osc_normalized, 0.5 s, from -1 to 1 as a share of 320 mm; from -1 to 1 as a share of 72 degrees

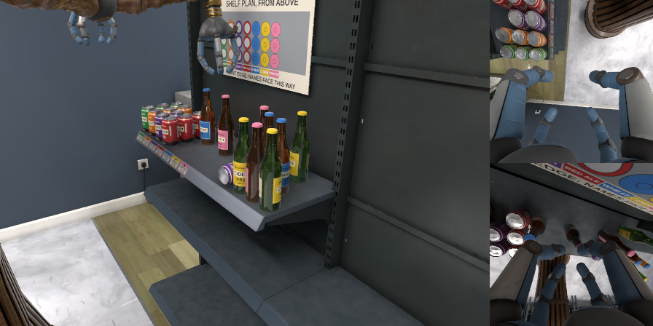R 769 112 313, 0 -21 -98, -49 -86 18, 39, tips 0 -29 179, 29 0 179, 0 29 179, -30 0 178. L 440 521 404, 0 0 -100, -63 -78 0, 100, tips 0 60 179, 60 0 179, 0 -60 179, -59 0 179. Base. Camera 55 -1051 502, 54 75 -38, 82 -58 1

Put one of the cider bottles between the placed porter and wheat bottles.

[0.058, -0.482, 0.002, 0.065, 0.060, 0.347, 0.59, 0.000, 0.000, 0.000, 0.000, 0.000, 0.000, 0.000, 0.000, 0.000, 0.000, 0.000, 0.000, -0.002, 0.001, 0.000, 0.000, 0.000, 0.000, -0.02, 0.000, 0.000, 0.000, 0.000, 0.000, 0.000, 0.000, 0.000, 0.000, 0.000, 0.000, 0.000, 0.000, 0.000, 0.000]
